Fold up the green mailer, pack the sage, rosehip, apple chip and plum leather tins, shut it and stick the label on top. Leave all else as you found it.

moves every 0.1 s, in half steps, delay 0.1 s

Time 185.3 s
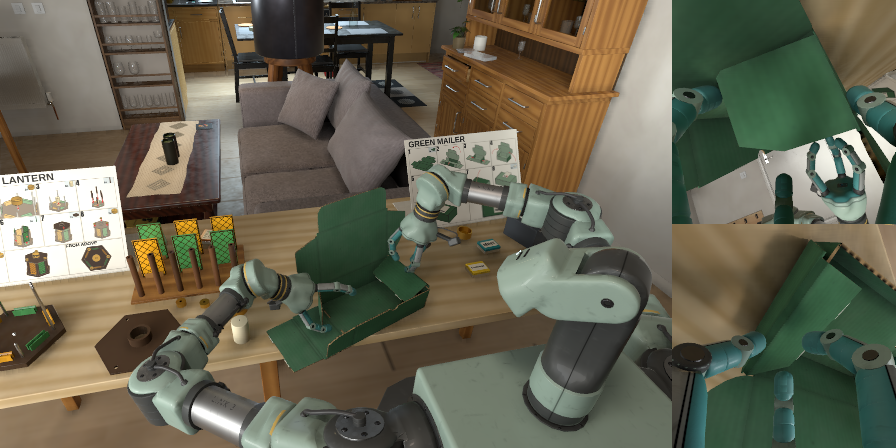C534 R551677470480598505419487443036t500474647i523513647m477513646e625619430 L505689444575557532459503591111t500564647i555468646m445468647e436655358

R489588518502502503500i499499500
R498586507t500501500i500499500m501499500
R502574503t500503500i498497500m503498500
R504548502t500504499i497494498m504498499
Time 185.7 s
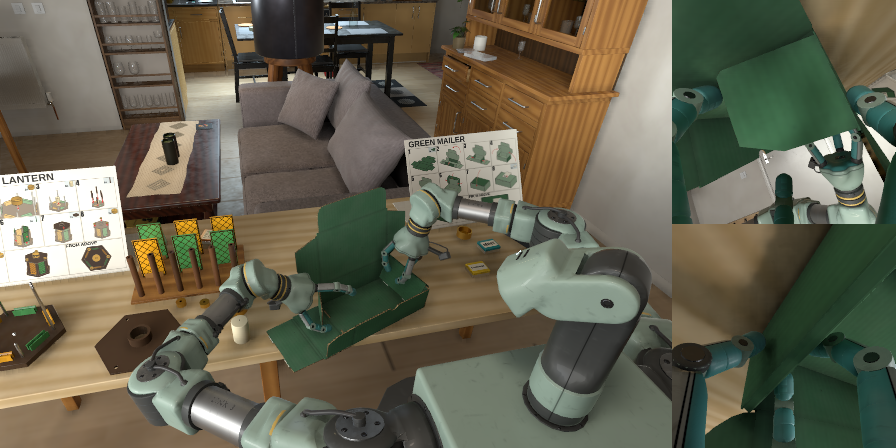C534 R549691473478597506419485444037t500474647i521517647m477514646e621628431 L505689444575557532459502591111t500564647i555468646m445468647e436655358

Rt500511496i487487494m513491494
Rt500517492i479482488m522485488
Rt500517491i478481486m523483486
R510506503t500525485i472476477m528478478 Li534500491
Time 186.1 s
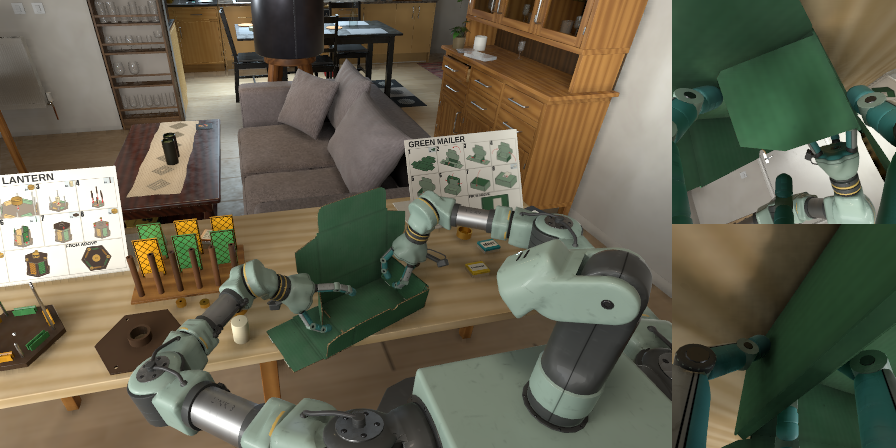C534 R548695473478597506419485444025t500479645i512516644m486515644e621632431 L504689443576557532459502591111t500564647i555468646m445468647e436655358

Rt500526485i478476480m523477480
Rt500528484i483476483m520476482
R510504503i485476485m518475483 Li533500491
hold
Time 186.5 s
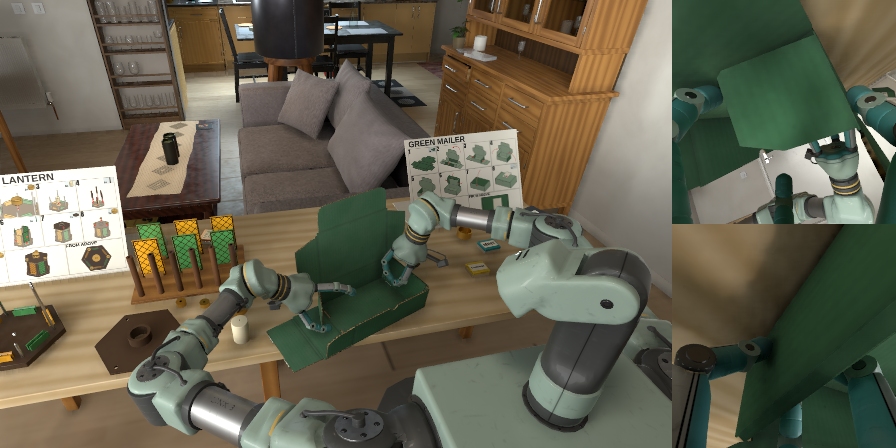C534 R548695473478597506419485444017t500481644i504514641m492514642e621632431 L504689443576557532459503591111t500564647i555468647m445468647e436655358

Rt500528483i486475484m517474482
hold
hold
R510506503i487475484m516473481
hold
Ri488475485m515472482 Lt500490500
hold
Rt500527483i489475486m514472482 Li534499490
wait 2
R508502501t500515493i494487494m510487492
R506498498t500501500i499500500m501500500 Lt500491501
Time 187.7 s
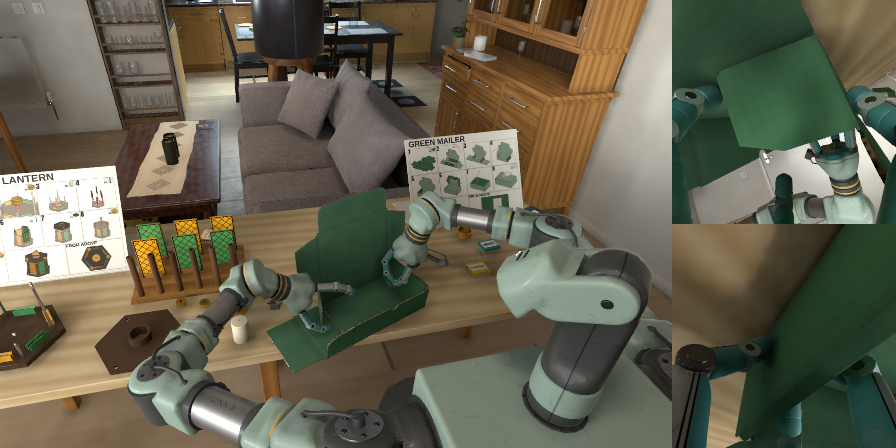C534 R548695473477597506419485443016t500481644i504513641m492513642e621632431 L504689444576557532459503591111t500564646i555468647m445468647e437655359

R503496498t500499500i501501500m499501500
R502494496i500499500m500499500
R499494496t500499499i501498499m499499499
R498492494t500498500i503499500m498499500
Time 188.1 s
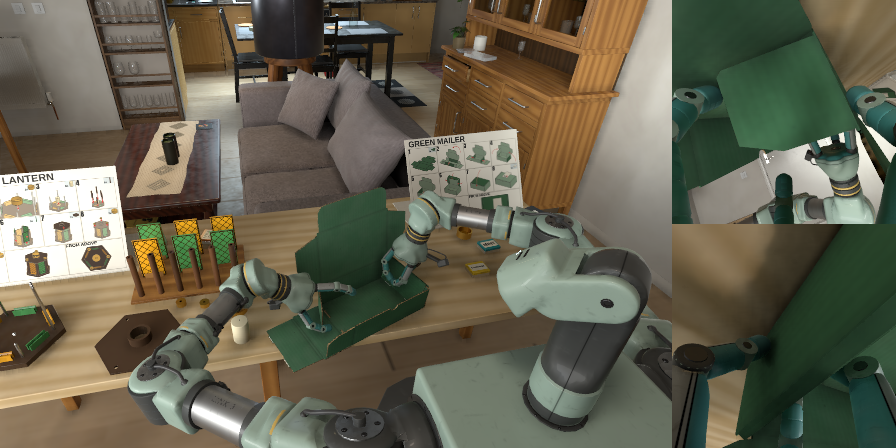C534 R549695473478597506419485444022t500478645i505516642m491516643e621631431 L505689444575557532459503591111t500564647i555468647m445468647e436655358

Rt500488501i517506503m485504502
Rt500485501i523508504m480506503
Rt500488501i527504504m478506503
Rt500497501i522501502m489500502
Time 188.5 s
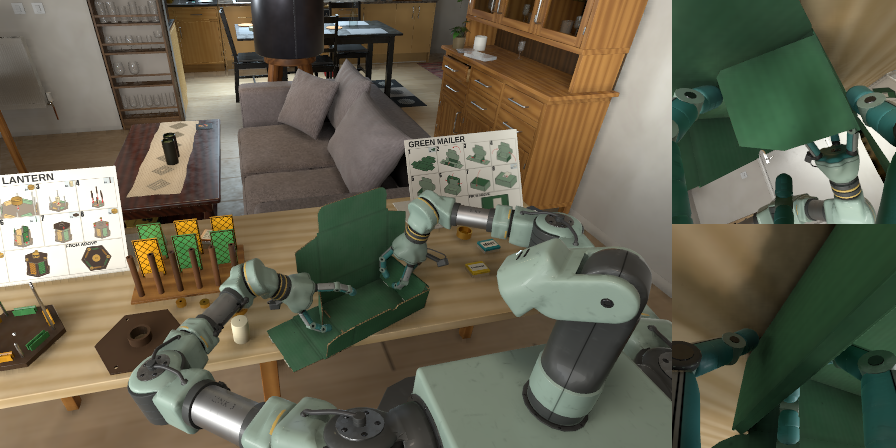C534 R548694472478597507418486444048t500465646i522522645m476519645e621631431 L505689444575557532459503591111t500564647i555468647m445468647e436655358

Rt500502501i517497501m497497501
R502496499t500500501i506497500m500497500
R503476498502502499500t500503499i491494499m505496499
R505456496503502498500t500496500i496499500m497502500
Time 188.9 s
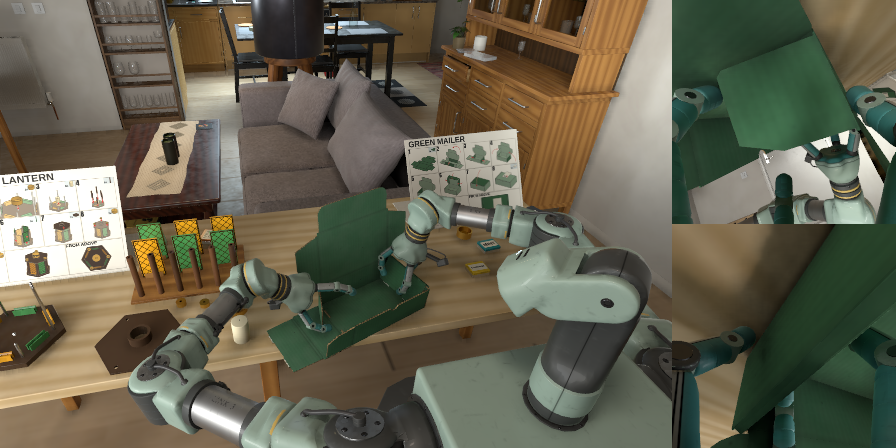C534 R548694472478597507418485444061t500464647i538521646m469518646e621631431 L505689444575557532459503591111t500564647i555468647m445468647e436655358

R509438496506502495500i497499500
R511436492506500495500t500494501i502501501m494503501
R518436484508500494500t500496500i503501500m496502500
R525438477511500495500t500496500i503502500m496502500
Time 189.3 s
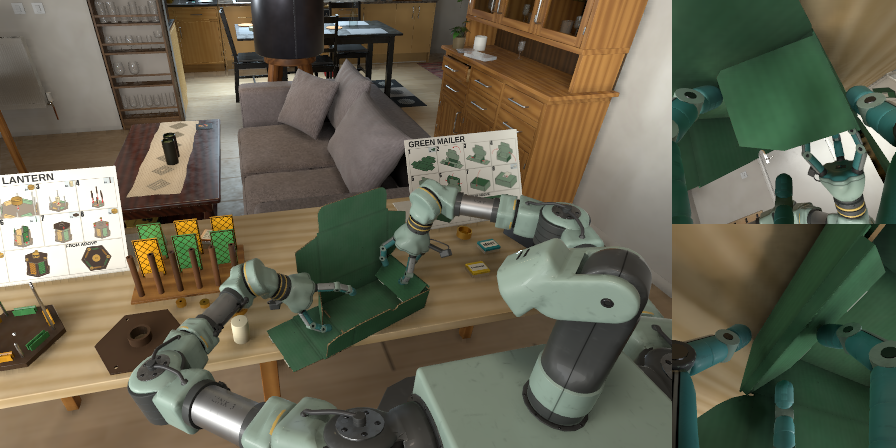C534 R549684472481598510418489444063t500460647i534520647m466520647e622625431 L505689444575557532459503591111t500564647i555468647m445468647e436655358

R532446469512500499500t500496500i503502500m496502500
R538458460510496500500t500497500i503502500
R546476451502490506500t500496500i504502500m497502500
R551492445497482510500m497502500
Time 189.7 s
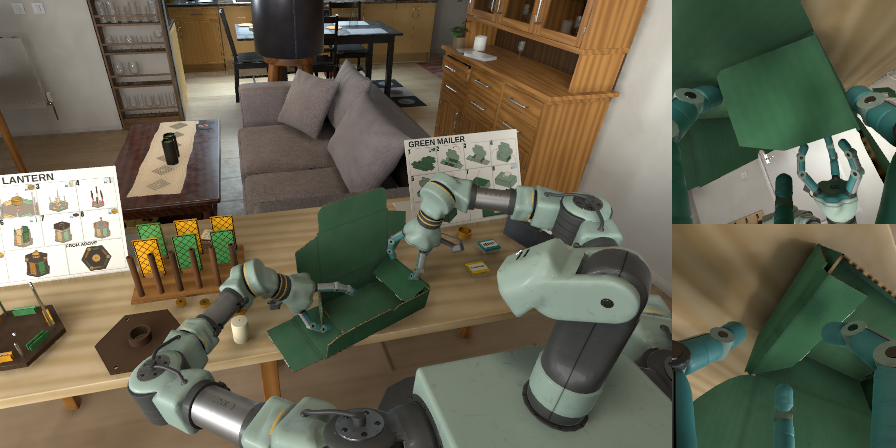C534 R555676466482597516418494443072t500456647i538522647m462522647e629618430 L505689444575557532459503591111t500564647i555468647m445468647e436655358

R553504447491480512500t500497500i503502500m497502500
R546508451493482510500 Lt500492500
R531506468495488506500 Li533499490
hold
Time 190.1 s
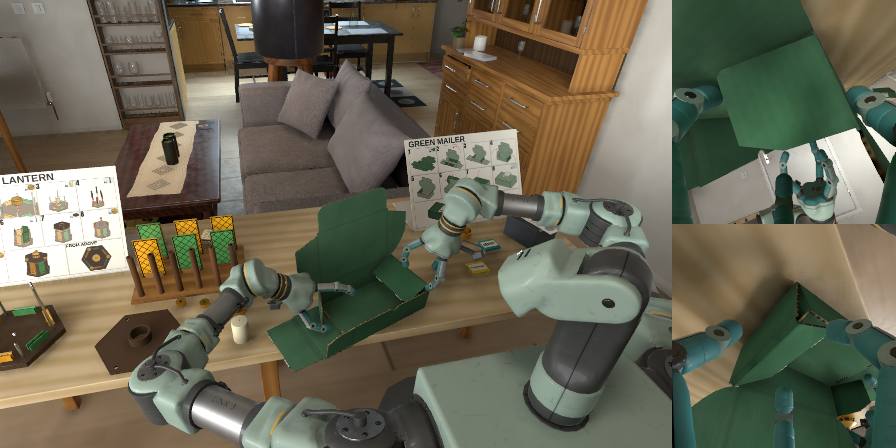C534 R563676457474596511425487435078t500453647i541524646m459524647e643620428 L505689444575557532459503591111t500564647i555468647m445468647e436655358

hold
hold
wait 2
R502500499500496500500t500501500 Lt500492501
R502502499499492498500t500506499i493496499m507496499
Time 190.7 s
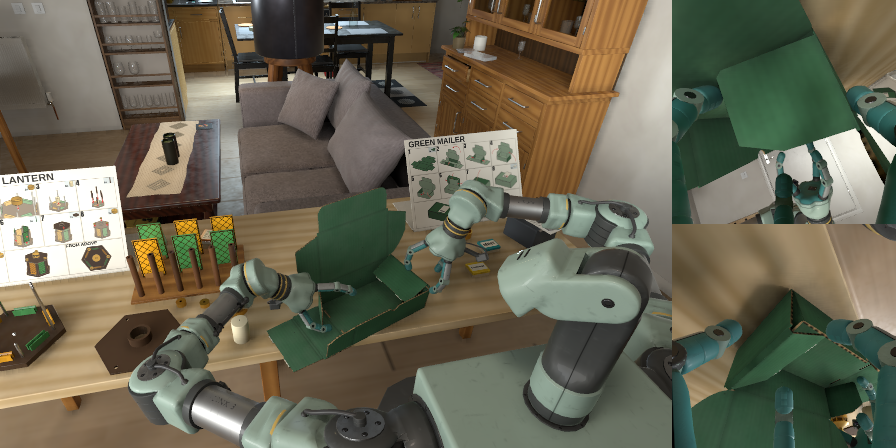C534 R564677456473596510426486434079t500452647i541524646m459524647e646621427 L505689444575557532459503591111t500564646i555468647m445468647e436655358

R503504498499490498500t500503500i497498500m503498500
R502506496499490498500t500507499i492495499m508495499
R502506496499490498500t500517497i480488495m520488495
R503504498499488498500t500505500i496498500m504498500
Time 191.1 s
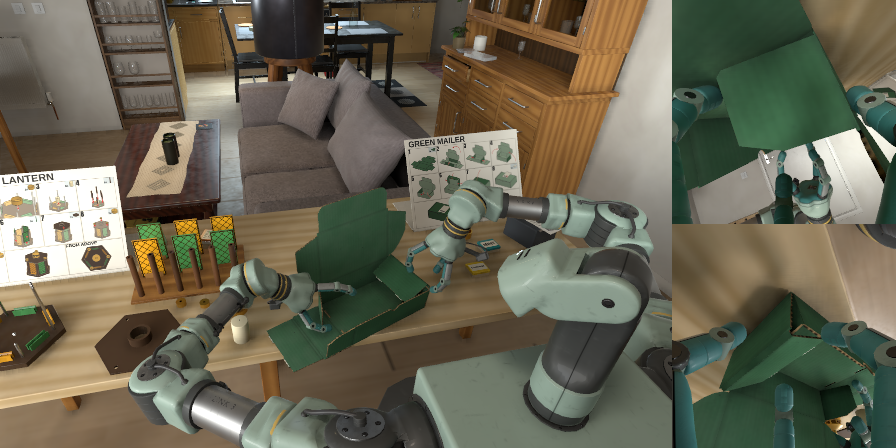C534 R564677456474596508430486430069t500457646i537521646m464521646e646621427 L505689444575557532459503591111t500564647i555468647m445468647e436655358

R503504498500488497500t500504500i495497500m505497500
R503504498500488497500t500497502i505503503m495503503
R502504496500488497500
R502504496499488498500t500502501i500500501m499501501
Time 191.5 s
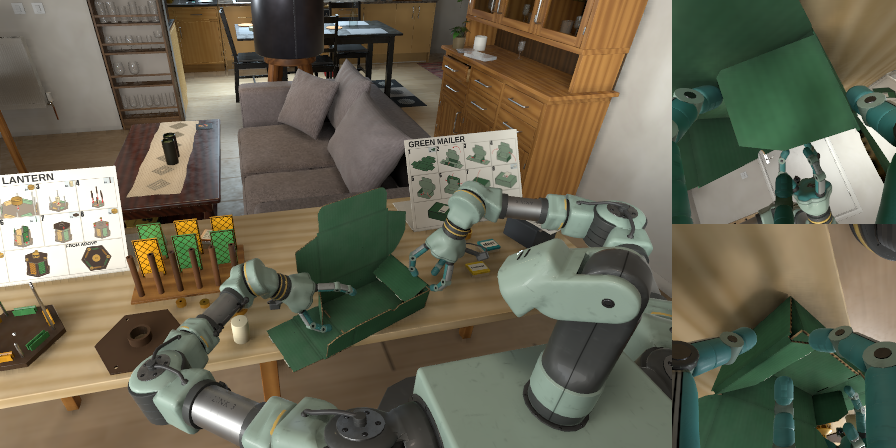C534 R565678456474596506434487426050t500465646i528516646m472516646e645621427 L505689444575557532459503591111t500564647i555468647m445468647e436655358

R502504496499488498500t500504499i495497499m506497499
R503506498500490500500t500503500i497498500m503498500
R503506498502490499500t500505499i494496498m506496498
R503506498500490497500t500513496i486492494m514492494
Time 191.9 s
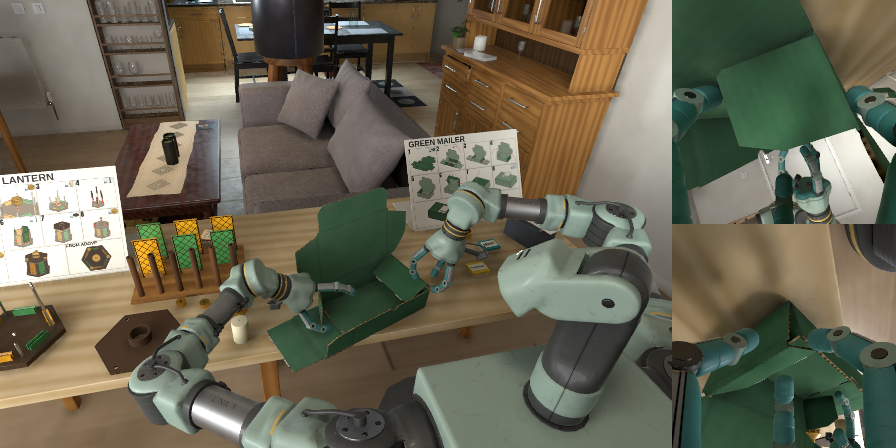C534 R565680455475597504440488421046t500468646i526515646m474515646e645621427 L505689444575557532459503591111t500564647i555468647m445468647e436655358

R503504498500488497500t500501500i498499500m502499500
R503502498499488498500t500508498i490495497m510494497
R502502499t500496502i506504503m494504503
R500502497499498498500
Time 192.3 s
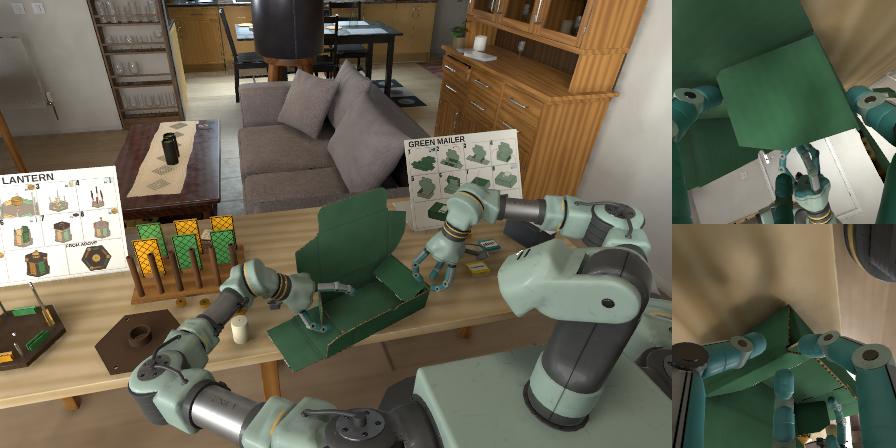C534 R565681455476597502445488417030t500475645i519511644m481511644e645621427 L505689444575557532459503591111t500564647i555468647m445468647e436655358

R489510495496504488500i507504503m493504503
R481520494491510477500
R472530493488512467500
R471530494487516465500 Li533498490
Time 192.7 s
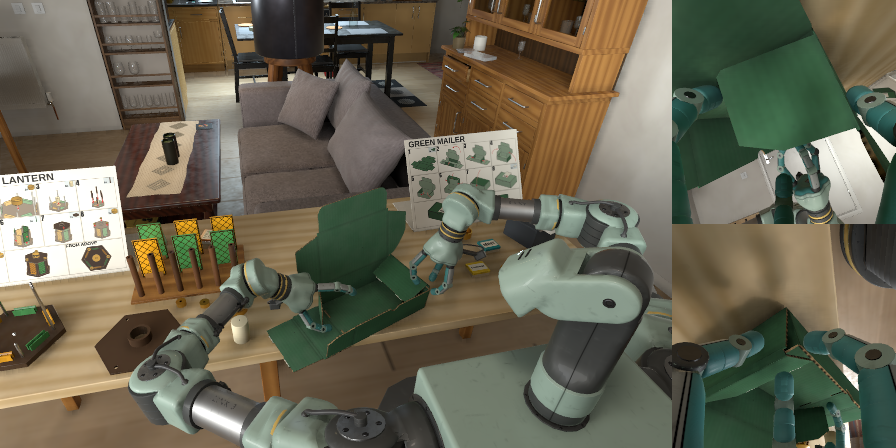C534 R564683454484599499443490419039t500472646i524514646m476514647e637620429 L505689444575558532459503591111t500564647i555468646m445468647e436655358

R475524496488522469500
R482514503491530477500
R488510507491536482500
R490508510492536486500
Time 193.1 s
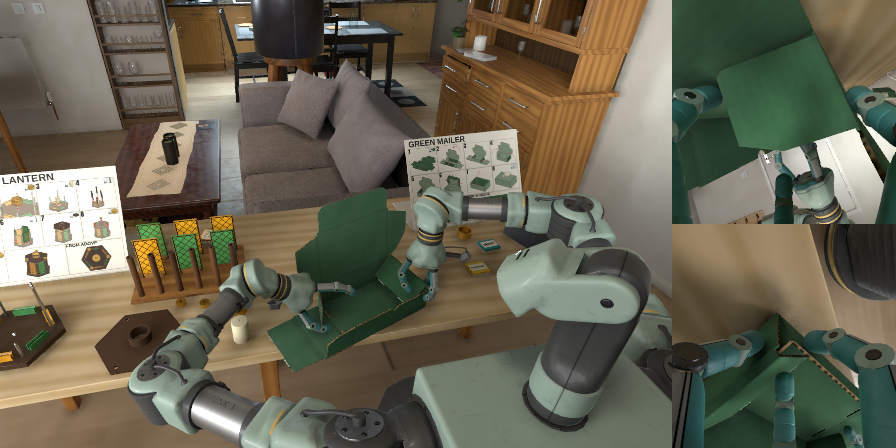C534 R560687453499600493433494426040t500472646i524514647m476514647e625619430 L505689444576557532459503591111t500564647i555468646m445468647e436655358

R494516512493520488500m499499500
R497524512494498492500i497500499
R501530512491478494500i496500499 Lt500492500
R503534510488466497500
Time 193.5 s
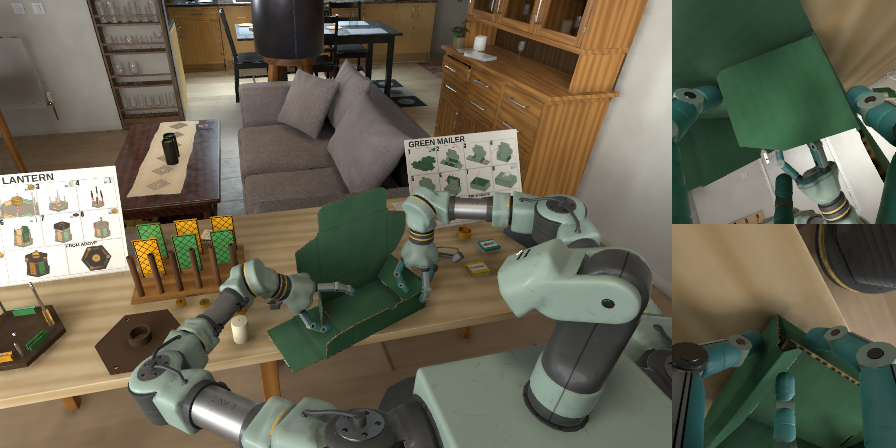C534 R559689455506599488423497436042t500472646i527514647m476515647e618620431 L505689444575557532459503591111t500564647i555468647m445468647e436655358

R507534510485462496500i495499499m499498500
R506530508483462497500t500503500i498500499m499499500
R506520505489474498500t500506498i491495497m508495497
R506510501t500513495i481488492m518489492
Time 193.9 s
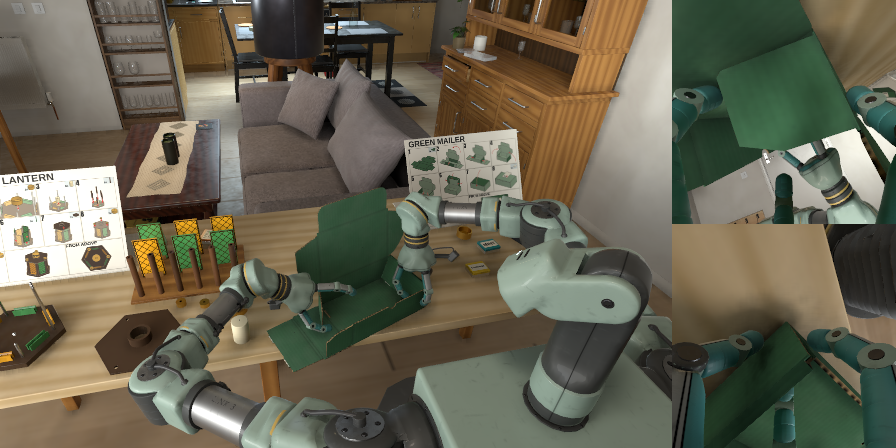C534 R560695457511598482438492422042t500473646i526516647m475514647e612623431 L505689444575557532459503591111t500564646i555468646m445468647e436655358

R506504498t500520491i471482484m528484484
R507502500500500500500t500519490i470482481m526485483 Li533499490
R506502498t500520488i470481478m519488486 Lt500492501
Rt500519488i474481480m509492494
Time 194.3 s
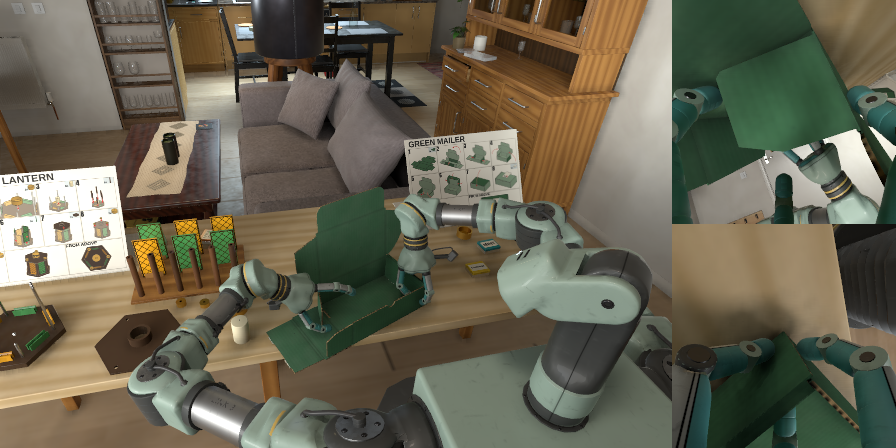C534 R561697456512597480442490419011t500483642i515511643m496504637e611624431 L504689444575557532459503591111t500564646i555468647m445468647e436655358

R506500498
R506500498i476481481
R506500498t500519489m508491494 Lt500491501
Ri479480481m508490493
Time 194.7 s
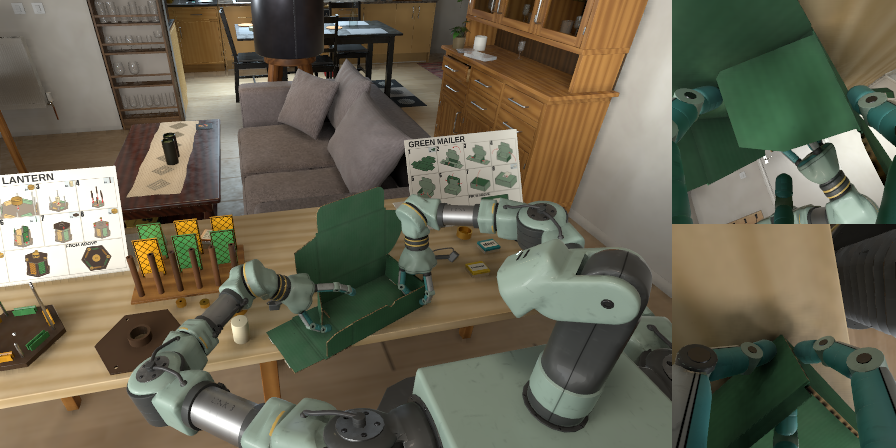C534 R561697456512597479442490419009t500484641i513510642m496505638e612624431 L504689443575557533459503591111t500564646i555468646m445468647e436655358

R504500499
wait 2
Rt500519488i481479482m507489494
R507500500
hold
Rt500520487i481479482m506489494 Lt500491501
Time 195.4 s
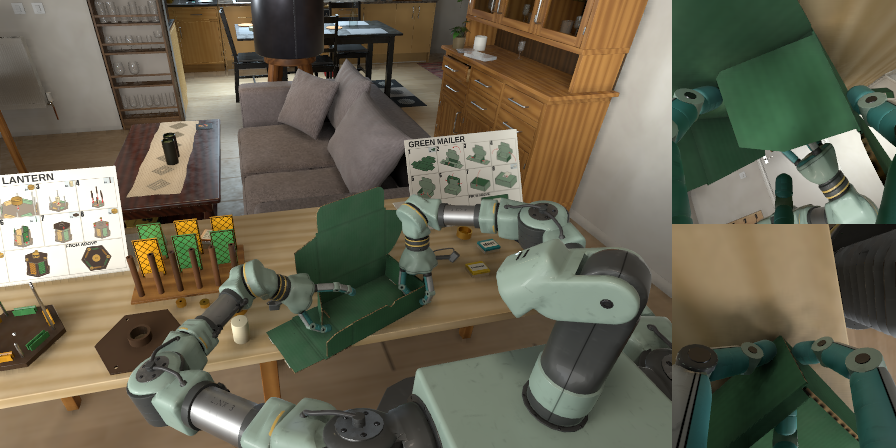C534 R561697456512597480443490419009t500484641i512510642m496504638e613624431 L504689443575557533459503591111t500564646i555468646m445468647e436655358

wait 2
Rt500521486i482479482m506489494
Lt500490501
Rm505489495
Li534499490
hold
Rt500522485i483479482m504488495
hold
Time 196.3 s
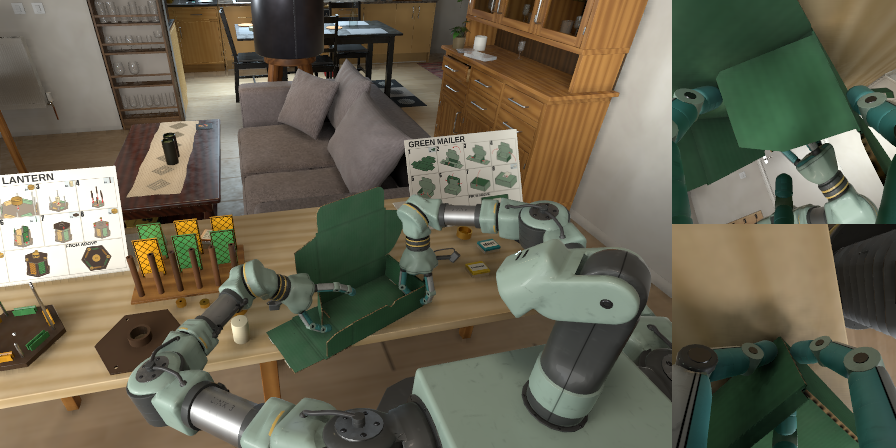C534 R562697455512597479443490419008t500485641i512508642m495504639e613624431 L504689444575557533459503591111t500564647i555468646m445468647e436655358

hold
R506502498508500504500
R506502498515500511500i482482483m503487495
R506502498521500515500
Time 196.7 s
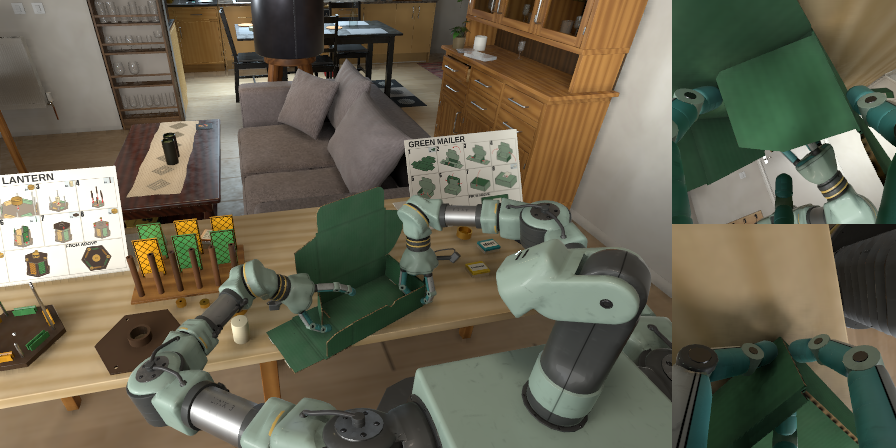C534 R562697455511598481443491418007t500485641i512506641m495505639e614624431 L504689444575557533459503591111t500564647i555468646m445468647e436655358

R505504496522502516500i483482484m502487495 L505518496504504502500
R505504496523502515500t501522484i484483485m503486495 L503518500495504496500
R503504498525502517500 L500518503487504489500
R503504498525500517500t501523484i485484487m503486495 L498518507479504485500
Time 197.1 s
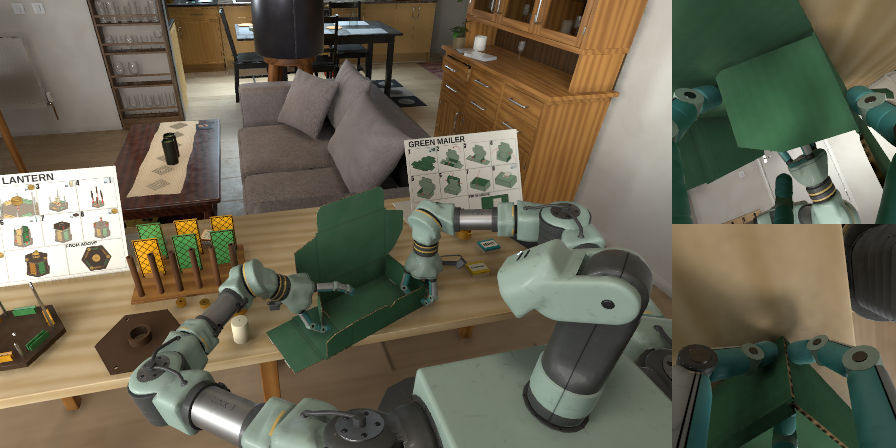C534 R562697455502600494443497418007t500486641i511505640m494504640e623624431 L504689444576557532459505591111t500563647i556468647m445468647e436655358

R503504498522500516500 L496516505479504485500t500492501
R502504499515500511500i487485489m503485494 L493506500483504490500
L487494492489500495500t500498500i513499497m501501500
Ri488486490m504484493 L474480485481484494500i496500501m505503501
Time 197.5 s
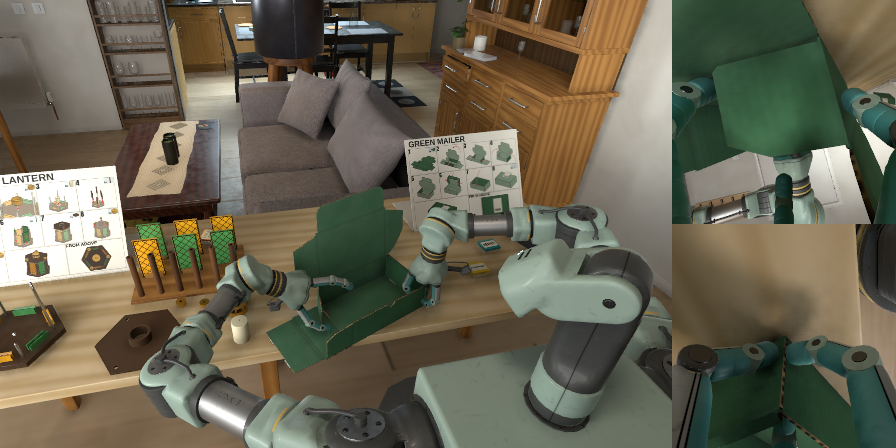C534 R562697455494600506444502417006t500486640i510503639m493505640e631625430 L503688445581553524460520590113t500560647i564470646m445468647e439655362

L463466480470466490500t500495500i485503502m510506501
Ri488488491m505483492 L466454478462454486500t500491500i477506502m514508500
L475454473462454486500t500495500i486504501m507504500
L489462468466458488500t500495500i491503500m505503500
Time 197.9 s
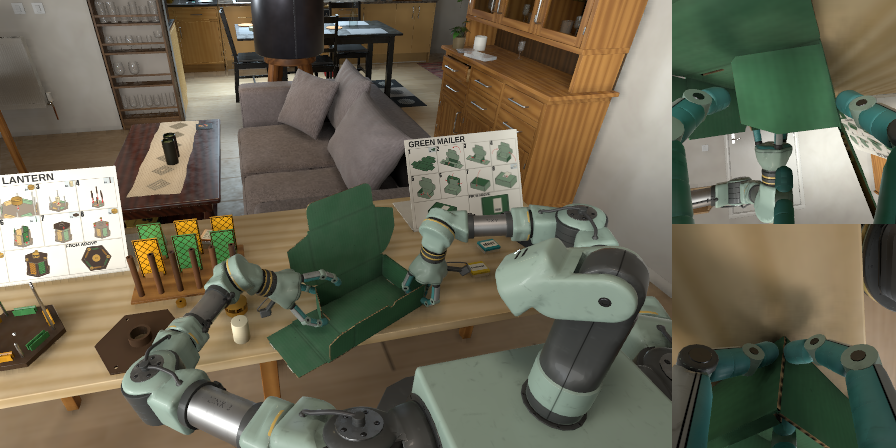C534 R562697456494600506444502417006t500486640i511502639m493505640e631625430 L498683442579553531446536576090t500554647i548473647m456475647e435653357

Rt501523483i488490492m505482491 L498466464469462488500i495502499m504502499
L504462468469462488500t500492499i492505499m508504499
Rm505481491 L505456474466460488500t500502499i502499499m496498499
L509454481463456487500t500503500
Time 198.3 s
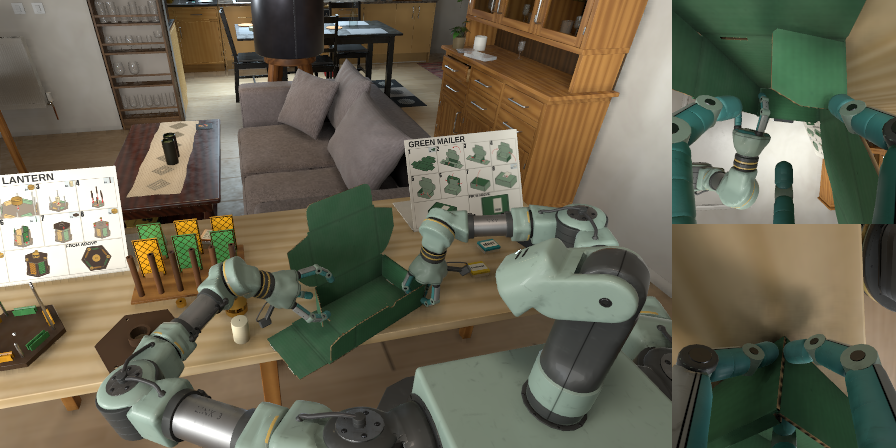C534 R562697456494600506444502417006t500486640i511502639m492505640e631625430 L497677437574554539434553553076t500548647i540477647m462478646e430649349

Rt501523483i489491493m504480490 L511456485463456487500t500501500i503498500m496498500
L517462490465458489500
L524470495466462490500t500496500i497502500m503502500
L532480504468464494500i496502500m504502500
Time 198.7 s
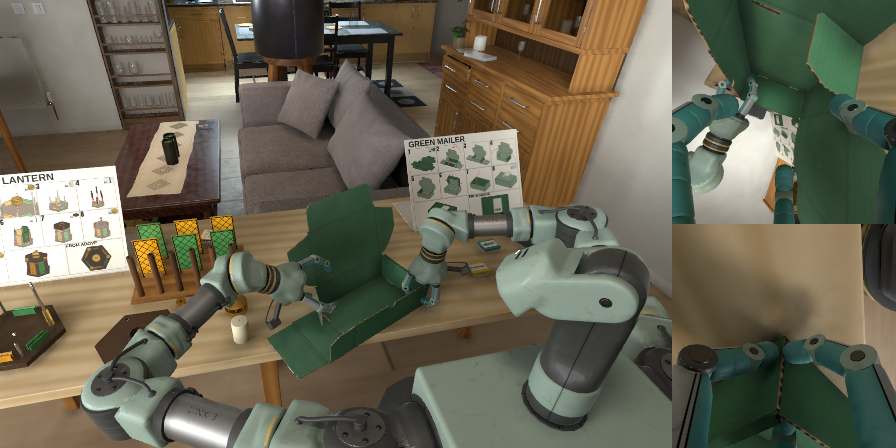C534 R562697456494600506444502417006t500486640i511502639m492504640e631625430 L498671435568558545428566522083t500550647i543475647m457475646e428643345

Ri489492494m505479490 L539488509469468495500t500494499i492505499m508505499
L545494514472470498500t500499500i499501500m501500500
L547498517472472498500t500495500i495503500m505503500
Ri490493494m506479489 L549502519470472500500i498501501m502501501
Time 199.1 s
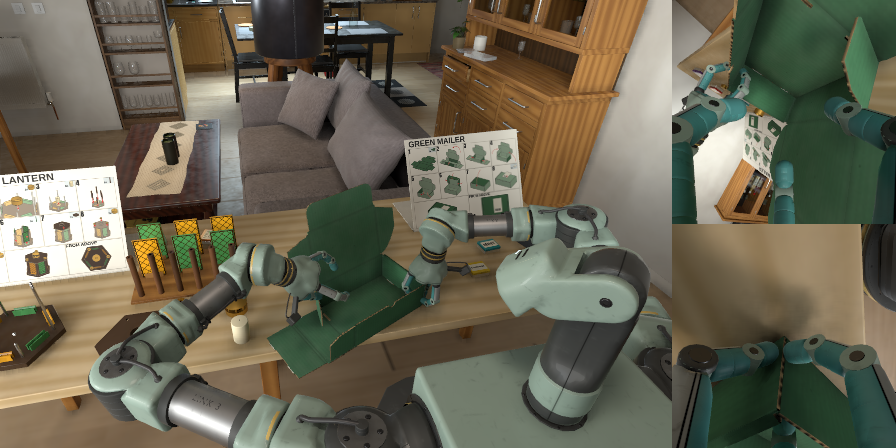C534 R562697456494600506444502417006t500486640i511502640m492504640e631625430 L504669437561565546428570496073t500546646i538478646m462478646e430639350

L549502519470470500500t500498500i497502500m503502500
L547502517470470500500t500494499i492505499m508504499
L547502517473470500500t500495500i496502500m504502500
L547502520473472500500
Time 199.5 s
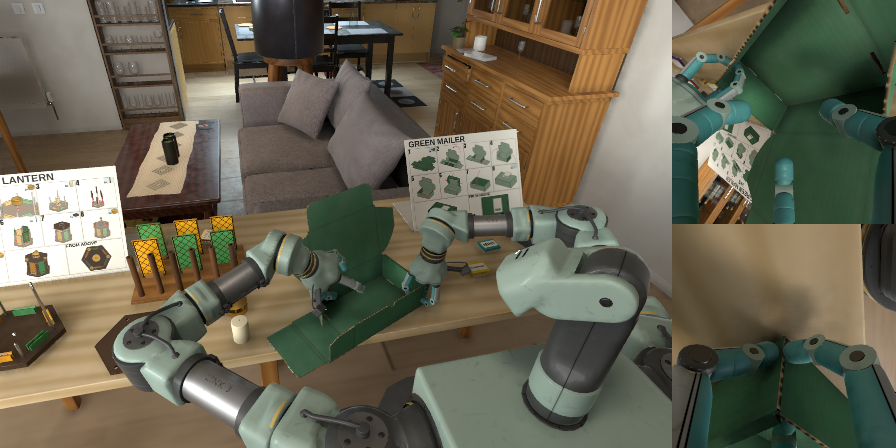C534 R562697456494600506444502417006t500486640i510502640m492504640e631625430 L513670440552573543432567469058t500539646i531482646m469482646e436636363

Ri490494495m507478488 L548502525473474500500t500496501i498501501m502502501e545478569
L555502534476482505500t500496500
L564506543481494514500i496503499m504502499
L571508552484502519500t500497500i497502500m503501500
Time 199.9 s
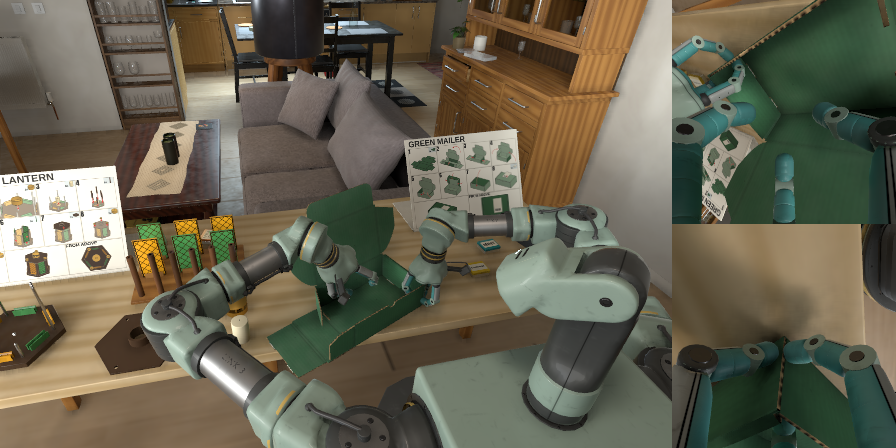C534 R562697456494600506444502417006t500486640i510503640m492504640e631625430 L520671445547580539436561453053t500535647i530483647m470483647e441633372

L571508557485506521500i497502499m503502499
L571508560487506519500t500494499i493504498m507504498
Ri491495496m507478487 L571508560487508519500t500495500i496502500m504502500
L571512560485506521500t500495500i497501501
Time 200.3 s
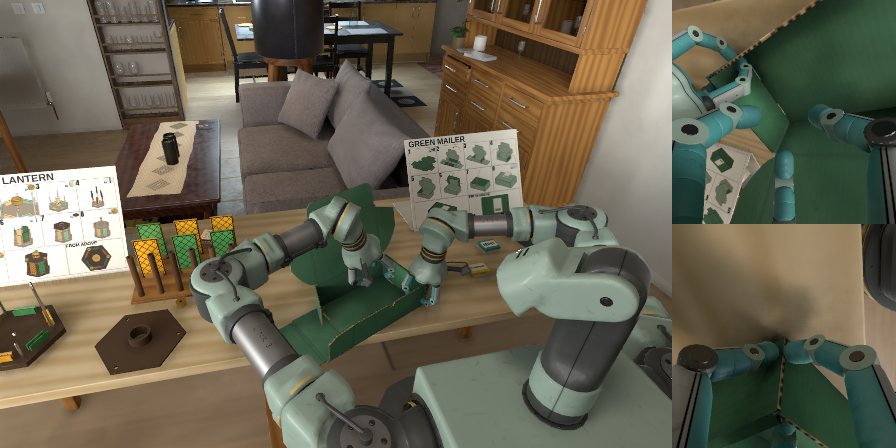C534 R562697456494600506444502417006t500486640i510503640m492504640e631625430 L532673455538588530428548450042t500530646i525486645m476486645e457628387

L571516562485506521500t500496500i498501501m502501501
L573522566485504523500t500499500i500500501m499500500
Rt500523482i491495496m508477486 L571528562485502523500t500496499i495503498m505503499
L554522543490500517500t500498500i499500500m502501500
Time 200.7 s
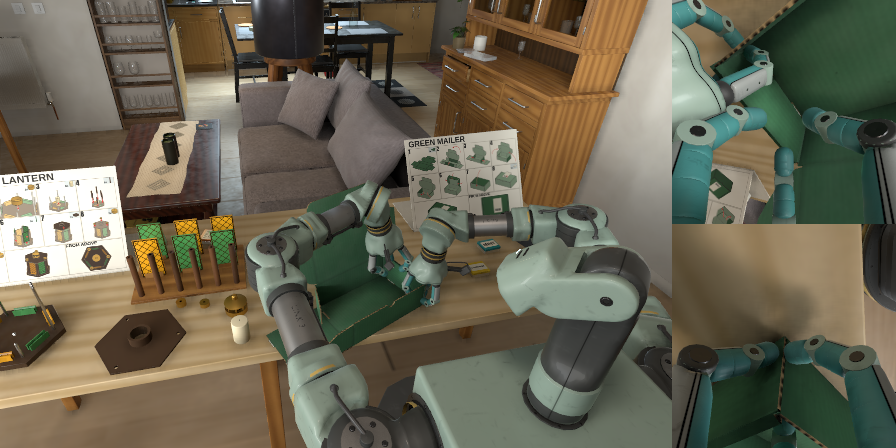C534 R562697456494600506444502417006t500487640i510503640m492504640e631625430 L544677466527594520421534449035t500526646i521488646m477487646e478623400

R500502497500502500500 Lt500498499i497502499m503502499
R496502495 Lt500500501i501495502m500500501
Ri494494497m510478486 Lt500498499i496496500m503502499
Lt500500501i501493502m499500501
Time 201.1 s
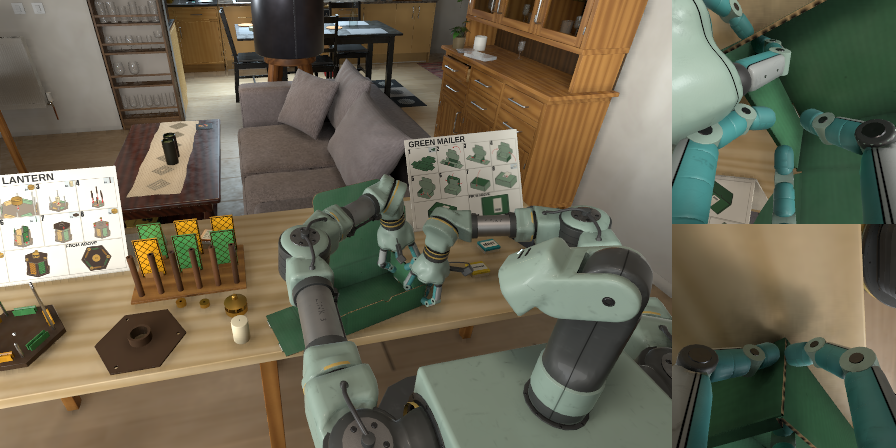C534 R563697456492600505443499418005t500487639i509504640m491504640e633626430 L548678469523596516419528449030t500524646i520494645m479488646e491622404

Rt500521484 L501506502i502494502
L495504514500506503500i503493502
Rt500522484 L490504530498514504500i500494501m501500500
L494504542497516502500t500499500i500495501
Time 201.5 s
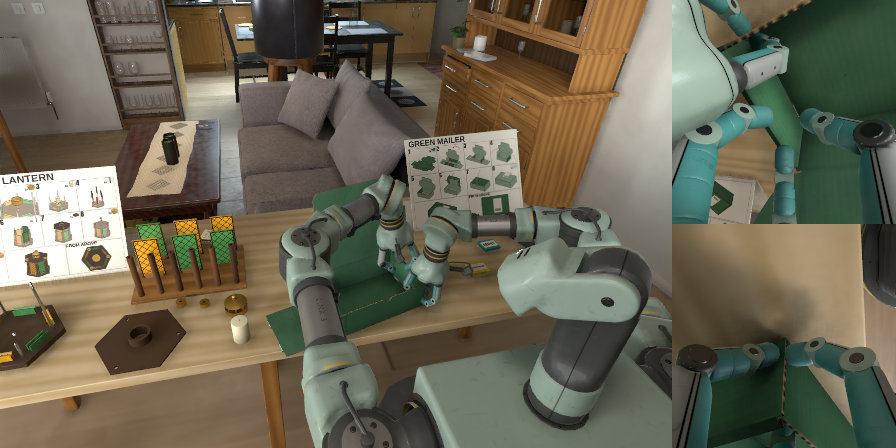C534 R563697456492600505443499418006t500487639i509504640m491504640e633626430 L548679471523596516418528450031t500524647i521492646m479488647e491623404

R495502494 L499502543i499496500
Ri495494498m511479485 L501502529500504500500t500499500i500499500
Li499500500
Li500501500
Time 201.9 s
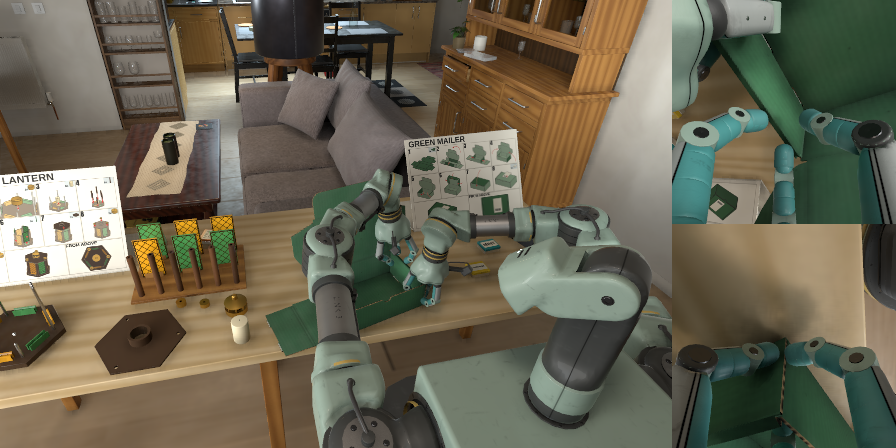C534 R563697456493600506443501418006t500487640i509504640m491504640e632625430 L548680478524596513415527455030t500523647i520487647m480488646e502623406

hold
hold
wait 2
L495496494
Rt500523482i496495498m512479484
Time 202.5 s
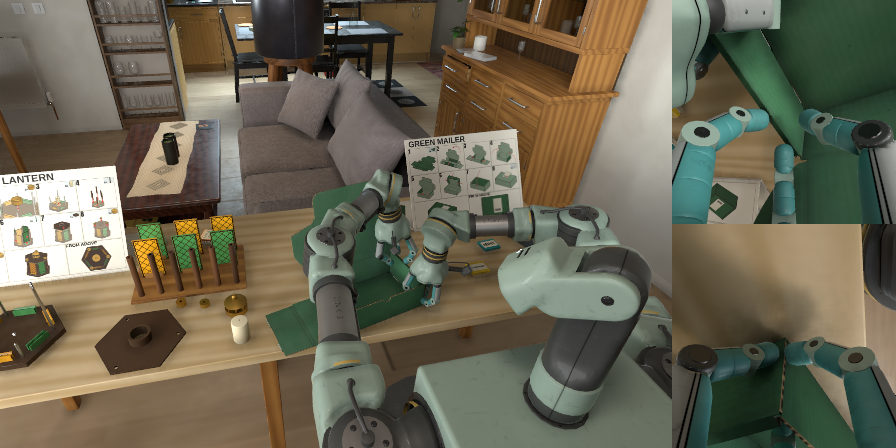C534 R562697456493600506443501418006t500487640i509504640m491504640e632625430 L548680478523596513415527455030t500523647i520488647m480488646e502623407

hold
L496498495
Rt500522484
hold
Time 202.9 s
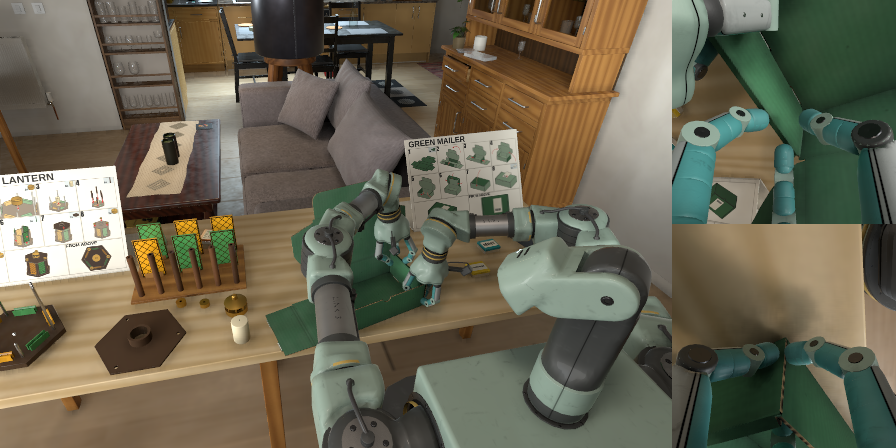C534 R562697456493600506443501418006t500487640i509504640m491504640e632625430 L547680477523596513415527455030t500523647i520488647m480488646e501623406

hold
L500506497500502500500
L502520499
R496504495 L502534499
R496506495t500523483i497495498 L500540500
